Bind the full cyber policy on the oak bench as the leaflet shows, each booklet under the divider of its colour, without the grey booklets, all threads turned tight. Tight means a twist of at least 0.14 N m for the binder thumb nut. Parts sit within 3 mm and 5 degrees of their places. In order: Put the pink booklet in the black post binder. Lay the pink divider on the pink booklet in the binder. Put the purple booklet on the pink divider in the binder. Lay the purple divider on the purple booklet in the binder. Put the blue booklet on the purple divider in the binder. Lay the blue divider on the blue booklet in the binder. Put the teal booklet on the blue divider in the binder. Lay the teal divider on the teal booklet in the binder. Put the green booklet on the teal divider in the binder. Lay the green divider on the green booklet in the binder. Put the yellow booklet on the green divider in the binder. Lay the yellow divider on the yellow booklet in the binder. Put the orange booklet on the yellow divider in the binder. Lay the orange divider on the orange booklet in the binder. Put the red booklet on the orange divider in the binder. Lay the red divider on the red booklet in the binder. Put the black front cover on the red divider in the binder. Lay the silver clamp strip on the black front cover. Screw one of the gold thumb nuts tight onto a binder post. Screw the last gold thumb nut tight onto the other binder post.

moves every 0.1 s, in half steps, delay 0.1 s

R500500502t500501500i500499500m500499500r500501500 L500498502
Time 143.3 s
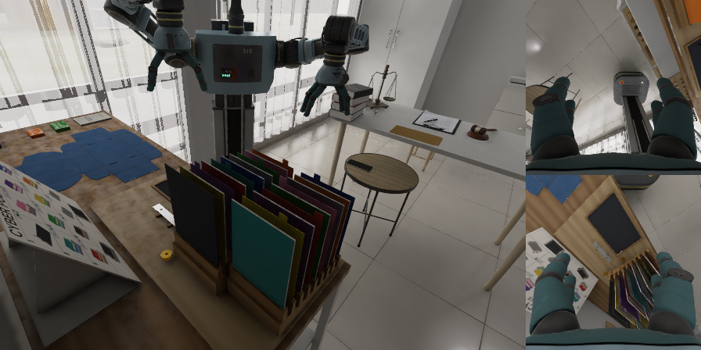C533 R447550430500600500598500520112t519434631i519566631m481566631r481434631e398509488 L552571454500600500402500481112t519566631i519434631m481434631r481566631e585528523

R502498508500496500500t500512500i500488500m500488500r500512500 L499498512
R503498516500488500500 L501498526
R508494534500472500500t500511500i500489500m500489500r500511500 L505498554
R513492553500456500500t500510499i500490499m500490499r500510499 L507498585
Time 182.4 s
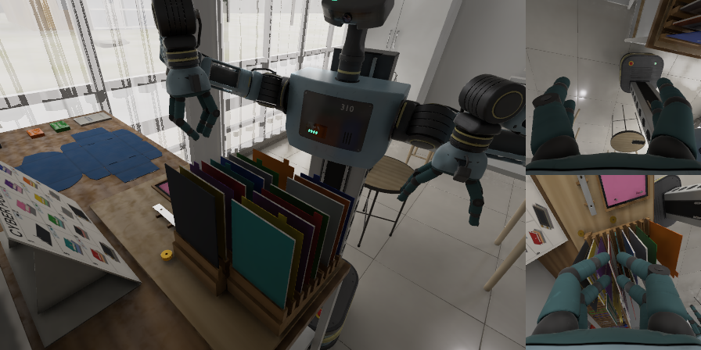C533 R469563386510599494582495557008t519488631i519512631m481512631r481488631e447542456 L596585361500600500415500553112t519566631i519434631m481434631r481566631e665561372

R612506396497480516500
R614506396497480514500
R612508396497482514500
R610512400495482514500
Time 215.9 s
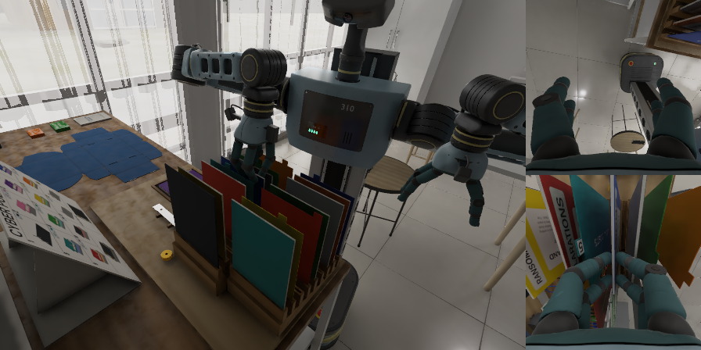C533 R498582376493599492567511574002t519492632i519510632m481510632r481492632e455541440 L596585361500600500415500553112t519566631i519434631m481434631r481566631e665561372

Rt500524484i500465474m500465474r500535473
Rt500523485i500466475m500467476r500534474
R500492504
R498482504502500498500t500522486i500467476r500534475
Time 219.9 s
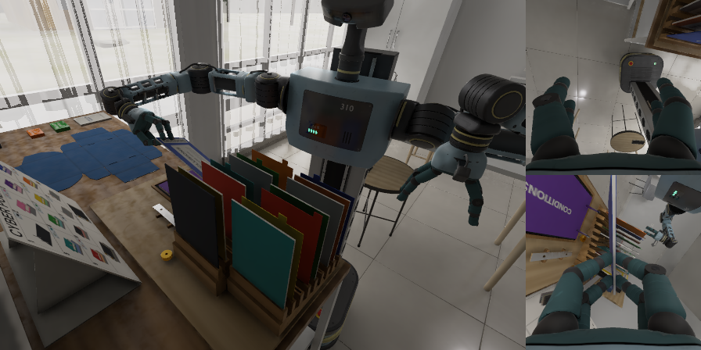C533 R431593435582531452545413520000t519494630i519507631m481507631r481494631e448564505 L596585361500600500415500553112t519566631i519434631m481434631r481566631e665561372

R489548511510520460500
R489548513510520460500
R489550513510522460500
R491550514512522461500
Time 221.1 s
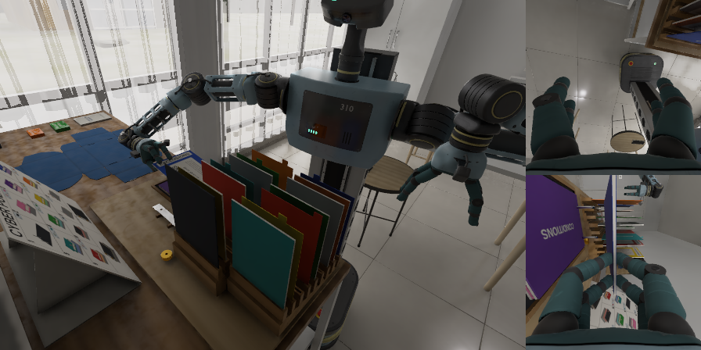C533 R427614438574498433499400502000t519494630i519507631m481508631r481494630e445572497 L596585361500600500415500553112t519566631i519434631m481434631r481566631e665561372

R502498500
hold
R502498498
R504498498
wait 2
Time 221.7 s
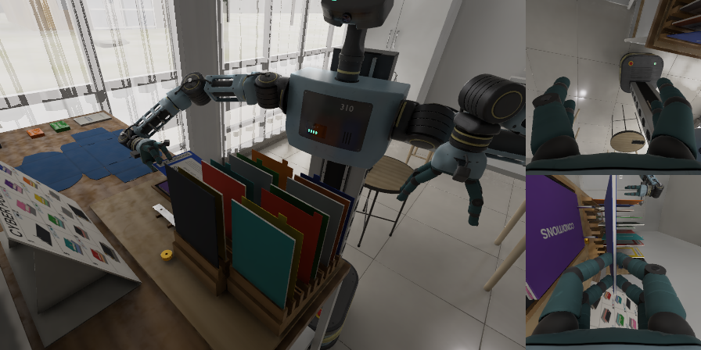C533 R427614438574498433499400501000t519494630i519507631m481508631r481494630e445572497 L596585361500600500415500553112t519566631i519434631m481434631r481566631e665561372

hold
R502500506
R501504514502500500500
R499508524
R498512530502500500500
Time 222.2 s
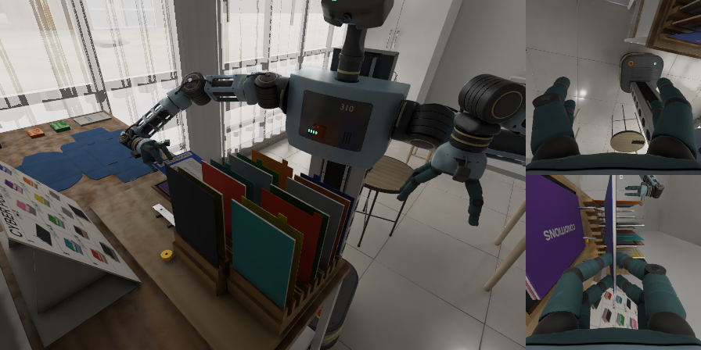C533 R427615439574499433499400501000t519494630i519507631m481508631r481494630e445572498 L596585361500600500415500553112t519566631i519434631m481434631r481566631e665561372

R496510528502500500500
R499508522
R499504514
R502508506
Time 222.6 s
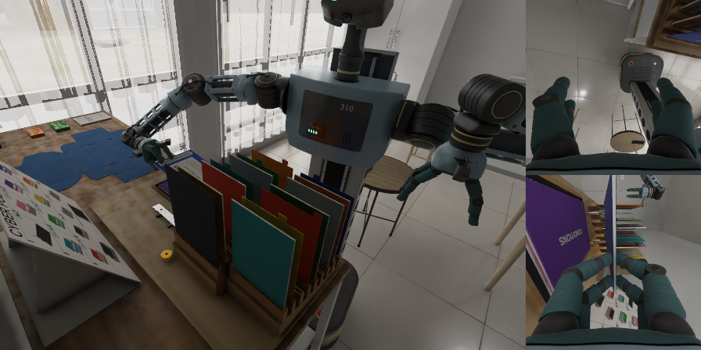C533 R426617444574500433499400500000t519494630i519507631m481508631r481494630e445573498 L596585361500600500415500553112t519566631i519434631m481434631r481566631e665561372

R504530502
R504550500
R504544500
R502524500
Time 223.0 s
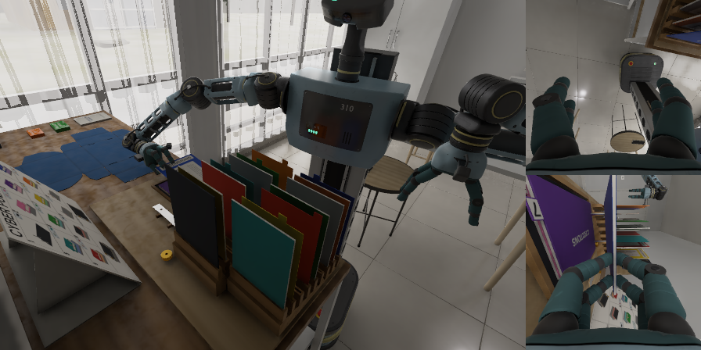C533 R426622444574500433499400500000t519494630i519507631m481508631r481494630e445575495 L596585361500600500415500553112t519566631i519434631m481434631r481566631e665561372

hold
Rt500520489i500466474m500466474r500533476
hold
R502500500
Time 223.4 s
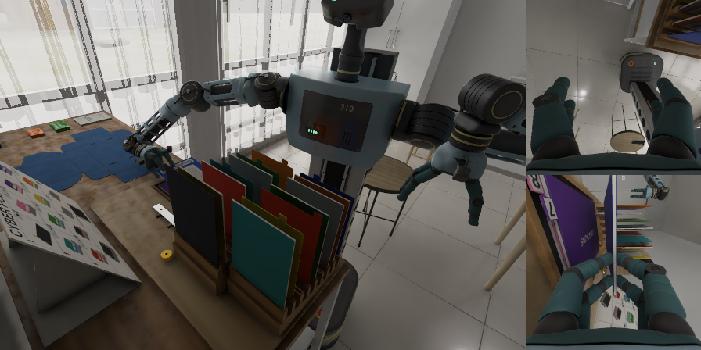C533 R426624444574500433499400500000t519494630i519507631m481508631r481494630e445578493 L596585361500600500415500553112t519566631i519434631m481434631r481566631e665561372

R502504500
R502510500
R502514500502500502500
R502518500
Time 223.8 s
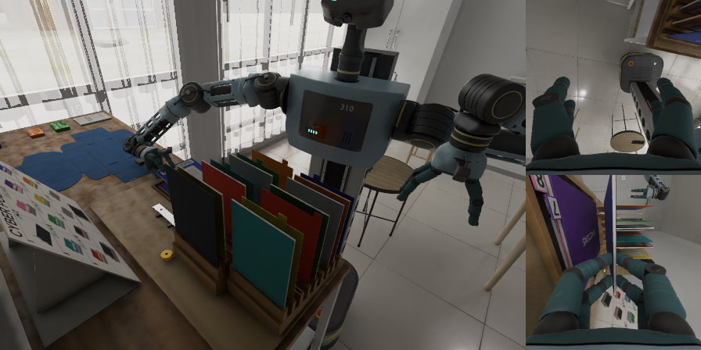C533 R426626444574500433499400499000t519494630i519507631m481508631r481494630e445578492 L596585361500600500415500553112t519566631i519434631m481434631r481566631e665561372

R502516500504500504500
R502512500504500504500
hold
hold
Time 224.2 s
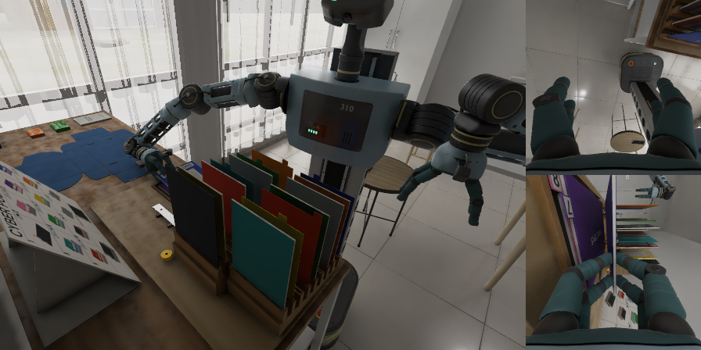C533 R426628444574503433502400497000t519494630i519507631m481508631r481494630e445580491 L596585361500600500415500553112t519566631i519434631m481434631r481566631e665561372

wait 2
Rt500515492i500472482m500472482r500526483
Rt500505498i500490495m500490495r500510496
Rt500499500i500501500m500501500r500499500
Rt500497500i500503500m500503500r500497500
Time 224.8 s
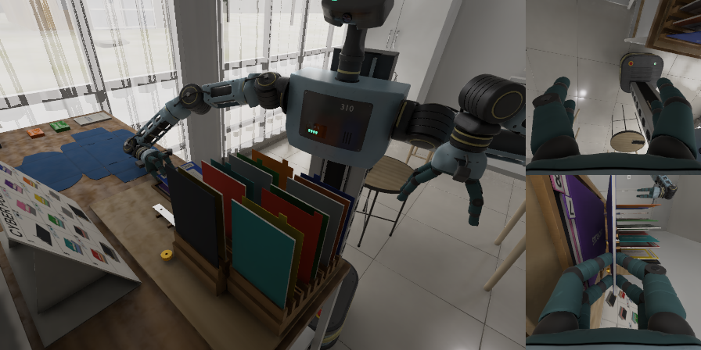C533 R426629444574504433502400497000t519494630i519508631m481508631r481494631e444579491 L596585361500600500415500553112t519566631i519434631m481434631r481566631e665561372

hold
hold
Rt500498500r500498500
Rt500497500
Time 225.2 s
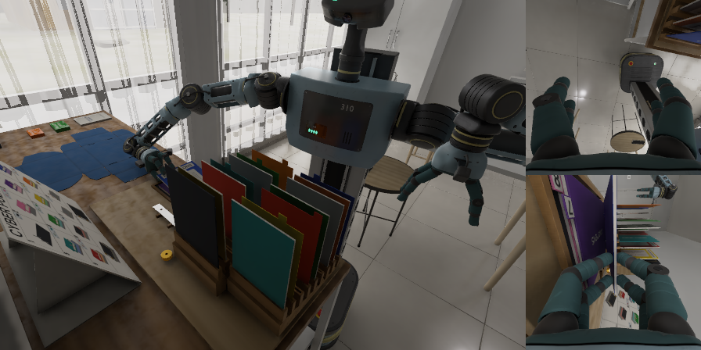C533 R426628444574504433502400496003t519492630i519511631m481511631r481492631e444579491 L596585361500600500415500553112t519566631i519434631m481434631r481566631e665561372

R504502500500500500500
R504502500502500504500r500497500
R504502500507500510500t500497501
R504502498515500519500t500496501
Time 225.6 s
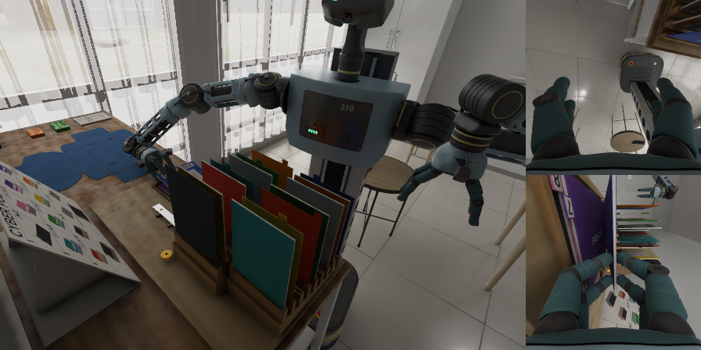C533 R426628444574505433503400496003t519492629i519511631m481511631r481492630e444579491 L596585361500600500415500553112t519566631i519434631m481434631r481566631e665561372

R506500498525500527500
R506500498530500536500
R508498498532500538500
R506498498532500540500t500502500
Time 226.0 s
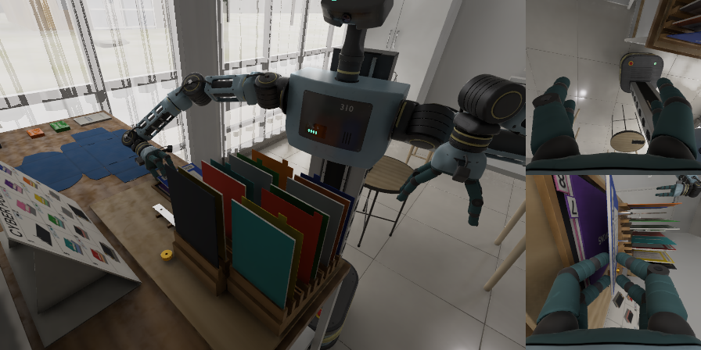C533 R426630443572525435518403483006t519488630i519511631m481511631r481489630e446571500 L596585361500600500415500553112t519566631i519434631m481434631r481566631e665561372

R502498502530500538500r500501500
R489496511524500531500
R477496521519500521500r500502500
R466490530511500513500t500501500
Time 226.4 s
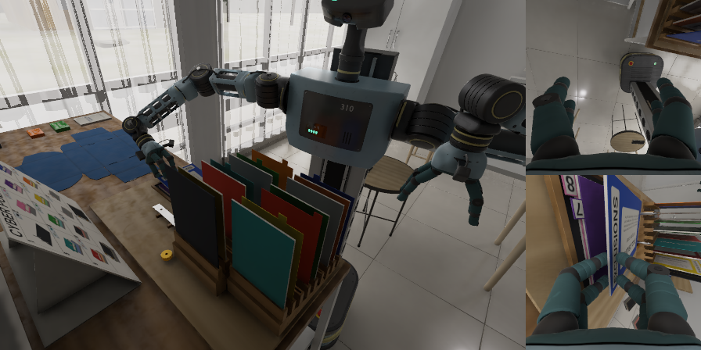C533 R426630444564551443538414466005t519489630i519511631m481511631r481489631e450566509 L596585361500600500415500553112t519566631i519434631m481434631r481566631e665561372

R466478534504498506500
R487456521500492508500r500499500
R516434503499482514500t500499500i500501500
R551422483499472524500m500501500
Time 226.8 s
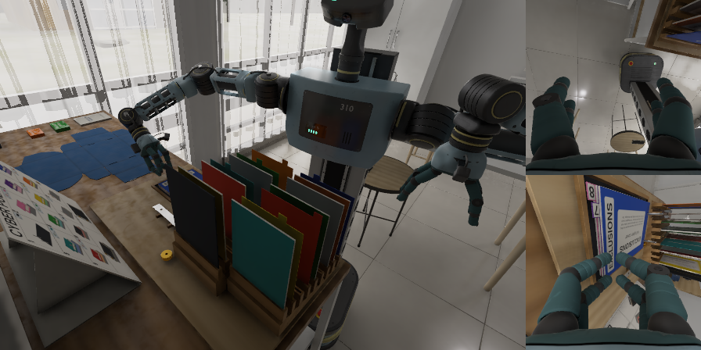C533 R421627449561558446544418463004t519490630i519511631m481511631r481490630e451565510 L596585361500600500415500553112t519566631i519434631m481434631r481566631e665561372

R576418470498462532500t500498500r500498500e530492546
R590420463498456538500e526496537
R594420461498454538500t500499501e521500527
R596422459496454538500
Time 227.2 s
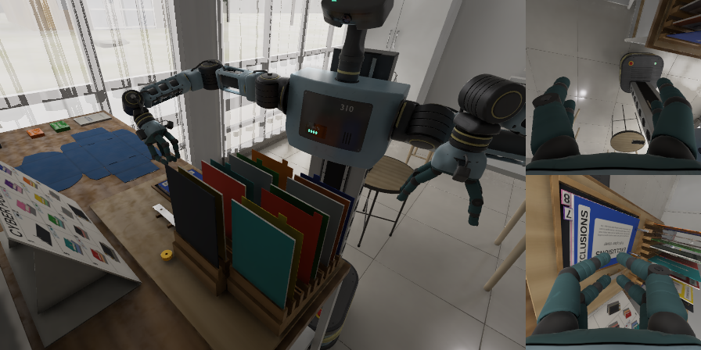C533 R432613445559569458565428474007t519489630i519512631m481512631r481488631e456564518 L596585361500600500415500553112t519566631i519434631m481434631r481566631e665561372

R598422459496452538500
R598422459496452538500
R598422461498452538500
R598422461498454536500
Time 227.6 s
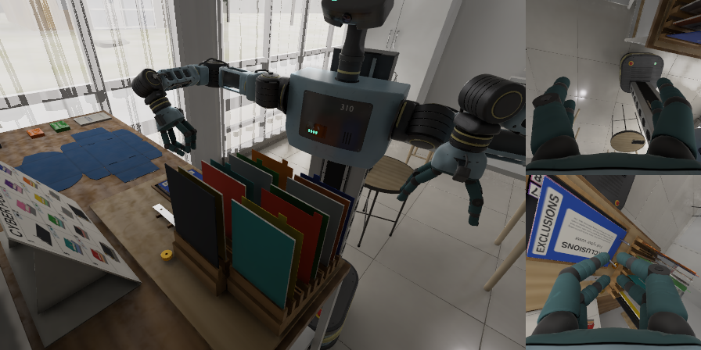C533 R448600438550582472585447496007t519488631i519512631m481512631r481488631e457563519 L596585361500600500415500553112t519566631i519434631m481434631r481566631e665561372

R600422461498454536500
R600422459496452536500
R600424459496452536500
R600424461498452536500
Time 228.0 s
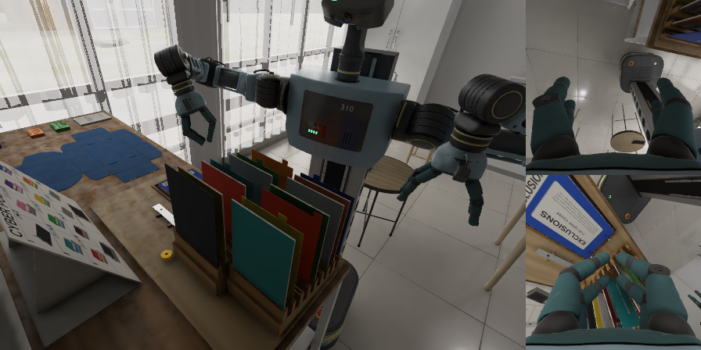C533 R464587431535592484593469521007t519488631i519512631m481512631r481488631e451562511 L596585361500600500415500553112t519566631i519434631m481434631r481566631e665561372

R602428459498454536500e455456373
R607440450498458532500e466444356
R612454438498464528500e482434343
R618474422499470522500e501434330
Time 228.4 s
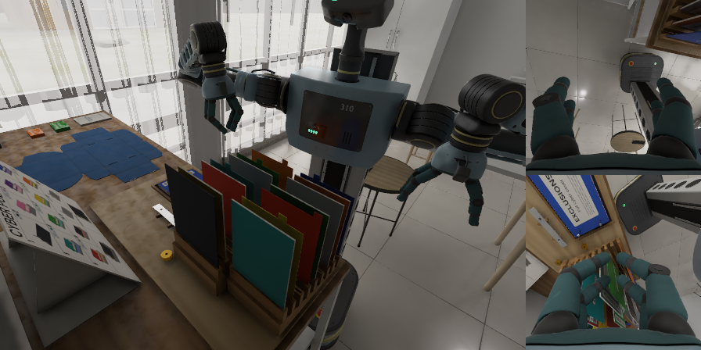C533 R481574423516598490588490546007t519488631i519512631m481512631r481488631e443555490 L596585361500600500415500553112t519566631i519434631m481434631r481566631e665560372

R625490409499476518500
R629500403499480514500
R632504401497482514500
R632506401497480514500
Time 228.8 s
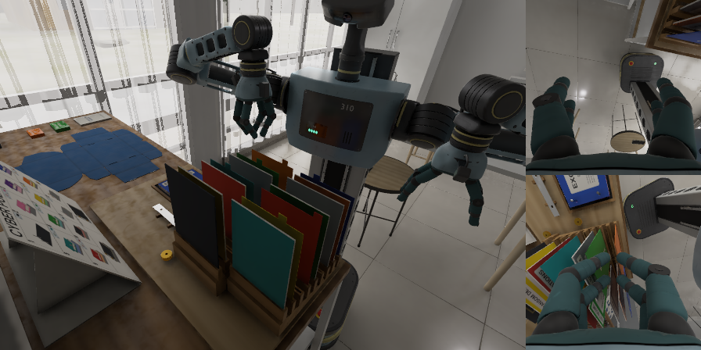C533 R501571407504600492581501559007t519488631i519512631m481512631r481488631e445544459 L596585361500600500415500553112t519566631i519434631m481434631r481566631e665560372

R632506401497480514500
R630508401497482514500
R627510403497482512500
R615522412497484510500
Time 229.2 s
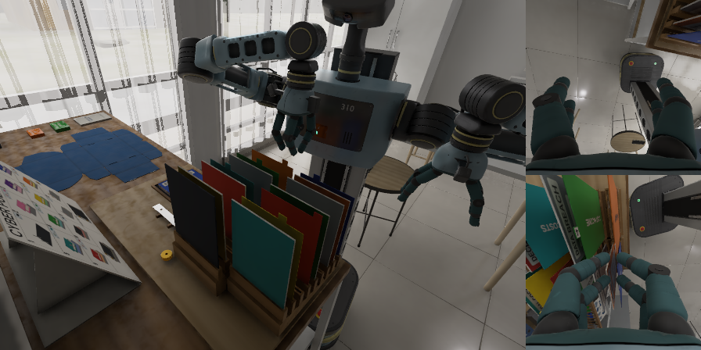C533 R523572389496600492573509568007t519488631i519512631m481512631r481488631e463536433 L596585361500600500415500553112t519566631i519434631m481434631r481566631e665560372

R596538427496488508500
R567552448
R542560468496496502500
R521556485
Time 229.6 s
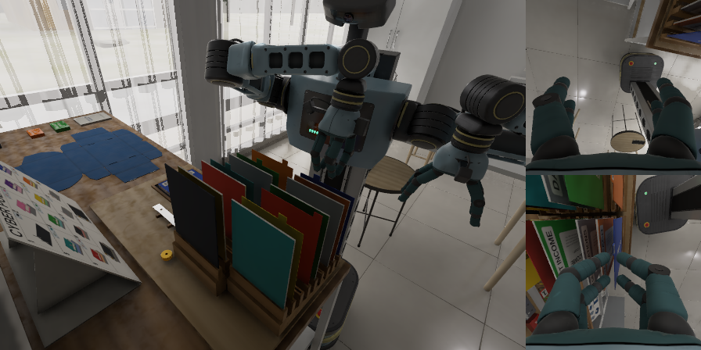C533 R541577375490599491567513573007t519488631i519512631m481512631r481488631e481535419 L597586361500600500415500553112t519566631i519434631m481434631r481566631e665560372

R508548496
R502534502
R500522504
hold
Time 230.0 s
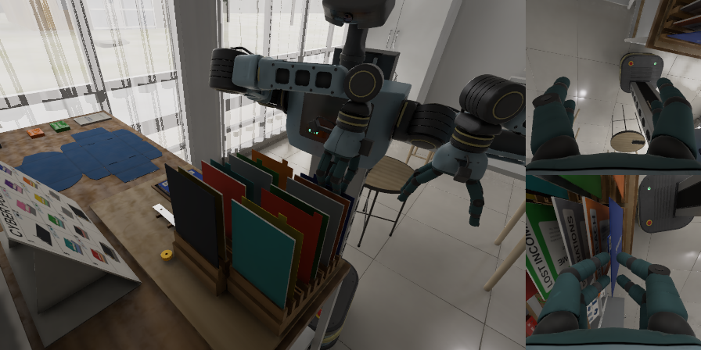C533 R543586373490599490566514574007t519488631i519512631m481512631r481488631e483538417 L596585361500600500415500553112t519566631i519434631m481434631r481566631e665560372

hold
hold
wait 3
R498500506
hold
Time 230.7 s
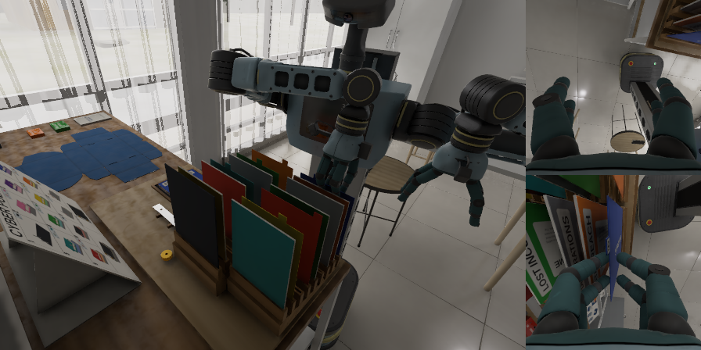C533 R543587373491599490566514574007t519488631i519512631m481512631r481488631e482538416 L596586361500600500415500553112t519566631i519434631m481434631r481566631e665560372

hold
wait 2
Rt500505500i500495500m500495500r500504501
hold
Rt500506500m500495500r500504500
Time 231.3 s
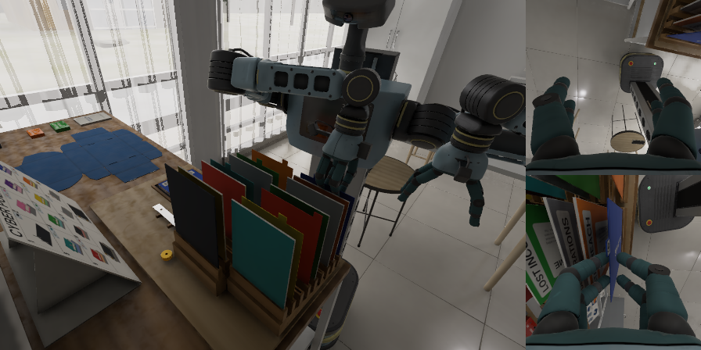C533 R543587373491599490566514574006t519489631i519511631m481512631r481488631e482538417 L596586361500600500415500553112t519566631i519434631m481434631r481566631e665560372

Rt500504500i500495500m500495500r500506500
R500494502t500505498i500493497m500493497r500508497
R500484502502500498500t500514492i500479489m500480489r500520489
R498464504504500496500t500522486i500468478m500469478r500530479
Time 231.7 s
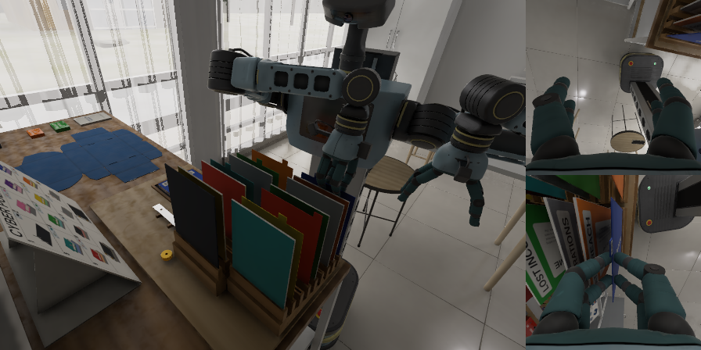C533 R543587373491599490566514574000t519493632i519508632m481508632r481493632e482538417 L596586361500600500415500553112t519566631i519434631m481434631r481566631e665560372

R498440504506500492500t500523485i500467475m500467476r500532476
R494418508503500488500
R487402513497500482500
R477388523487500475500
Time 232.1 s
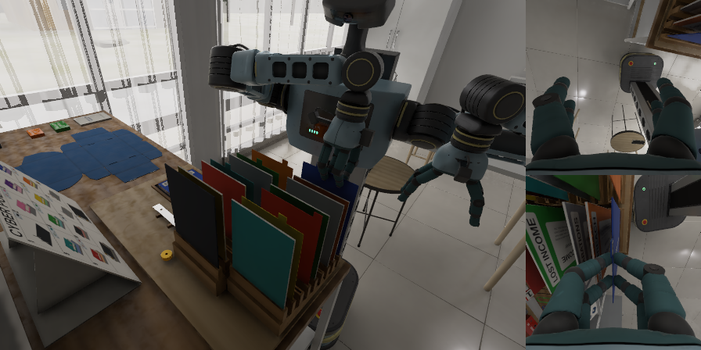C533 R543578373495600492567509574000t519495630i519506630m481506630r481495630e482536418 L596586361500600500415500553112t519566631i519434631m481434631r481566631e665560372

R466380532478500471500
R456378542472500468500
R445382551472500466500
R439386557472500466500
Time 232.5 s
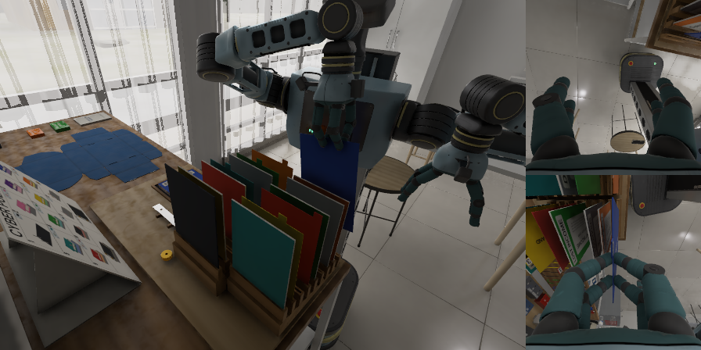C533 R538558377511598481568507573000t519495630i519506630m481506630r481495630e472532426 L596586361500600500415500553112t519566631i519434631m481434631r481566631e665560372

R433392560472500466500
R428400564472500466500
R424408568474500467500
R418430574480502469500
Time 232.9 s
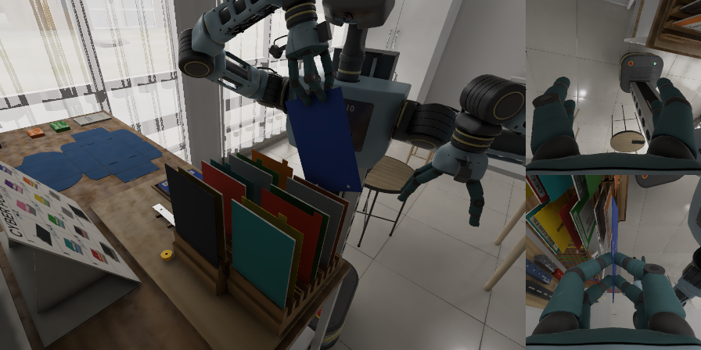C533 R528538387530588464569506572000t519495630i519506630m481506630r481495630e458533441 L596586361500600500415500553112t519566631i519434631m481434631r481566631e665561372

R410460579488506469500
R401488583496508470500
R393506586502510470500
R391516588504512472500
